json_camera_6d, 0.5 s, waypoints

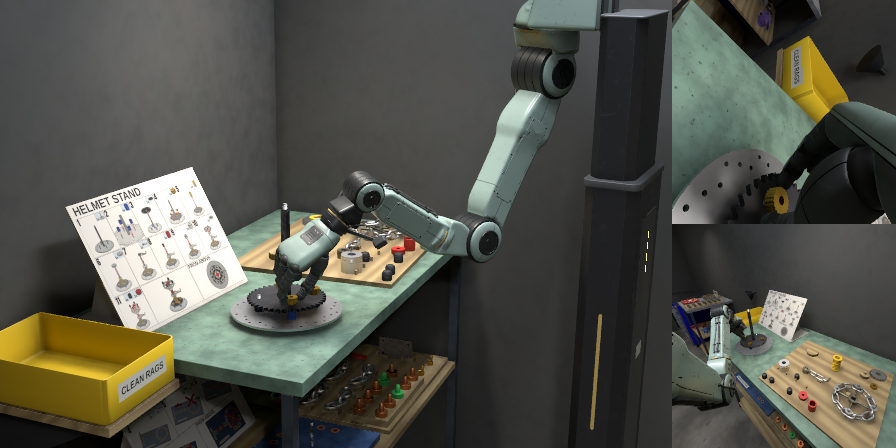R -90 148 2027, -29 81 52, -75 15 -65, 14, tips 20 33 149, 21 78 150, 8 54 77, -13 51 68. Camera 763, 0 -96 -27
{"arm": {"position": [-0.090, 0.148, 2.027], "rotation": [0.599, 0.572, -0.560, -0.748, 0.149, -0.647], "gripper": 0.014, "thumb": [0.020, 0.033, 0.149], "index": [0.021, 0.078, 0.150], "middle": [0.008, 0.054, 0.077], "ring": [-0.013, 0.051, 0.068]}}

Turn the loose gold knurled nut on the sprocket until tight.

{"arm": {"position": [-0.090, 0.149, 2.029], "rotation": [0.901, 0.434, -0.024, -0.140, 0.237, -0.961], "gripper": 0.014, "thumb": [0.020, 0.034, 0.148], "index": [0.021, 0.079, 0.150], "middle": [0.008, 0.052, 0.086], "ring": [-0.013, 0.049, 0.077]}}
